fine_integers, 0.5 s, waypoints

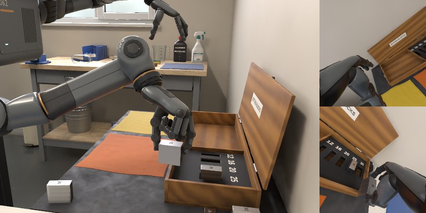R 617 -264 117, -5 -21 -98, 93 -36 3, 28, tips 16 15 124, 26 74 125, 6 45 63, -14 42 57. L 564 223 337, 0 0 -100, -100 0 0, 96, tips 17 13 122, 29 -106 123, 6 -107 125, -18 -107 121. Base. Camera 652 -824 368, -10 96 -27, 99 11 1
61723,-26353,11702,24652,16859,-2323,2766,1551,1537,12361,2603,7444,12490,560,4462,6331,-1351,4236,5652,56395,22288,33691,22223,-22197,-17,9600,1690,1269,12194,2906,-10598,12349,560,-10690,12459,-1799,-10703,12099,0,0,0

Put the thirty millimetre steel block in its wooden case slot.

70656,-26837,9502,23460,18262,-1977,1254,2051,4434,11742,2318,4690,11670,560,4465,6323,-1328,4160,5694,56308,22325,33714,22221,-22193,-10,9600,1690,1269,12194,2906,-10598,12349,560,-10690,12459,-1799,-10703,12099,1,-1,1
